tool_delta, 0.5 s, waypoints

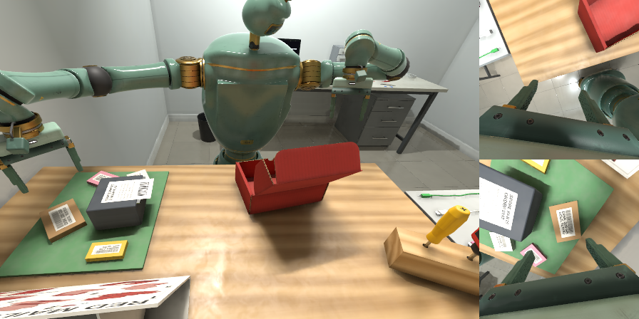R -434 366 399, 1 100 0, -68 0 -73, 100. L 380 296 683, 8 98 -20, -88 16 44, 80. Base. Camera 498, 3 59 81, 100 -5 0

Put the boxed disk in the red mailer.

R501500501500500500500 L500501500 B521498491
